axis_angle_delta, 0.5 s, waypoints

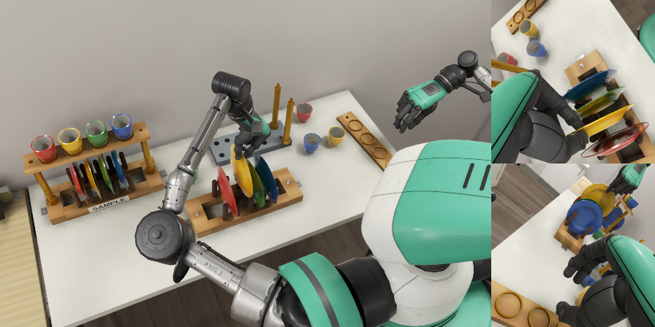R 460 -326 985, -2 34 -94, -9 93 34, 30, tips 15 24 124, 23 69 126, 6 69 125, -10 40 66, -21 39 59. L 482 154 1062, -3 37 -93, -7 93 37, 0, tips 16 -32 124, 17 -48 124, 6 -44 65, -10 -42 58, -22 -41 53. Base. Camera -158 435 1946, 55 -25 -80, -39 -92 2

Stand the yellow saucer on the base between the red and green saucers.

right position: 0.0 0.0 0.0; gripper: 2.9; thumb: 0.0 0.0 0.0; index: 0.0 0.1 0.0; middle: 0.0 0.0 0.1; ring: 0.0 0.0 0.0; little: 0.0 0.0 0.0
left position: 0.0 0.1 -5.7; rotation: -0.91 -0.04 0.41 1.2; thumb: 0.1 -0.4 -0.1; index: 0.1 0.5 -0.2; middle: 0.0 0.0 -0.1; ring: 0.0 0.0 0.0; little: 0.0 0.0 0.0
base: 0.0 0.0 0.0
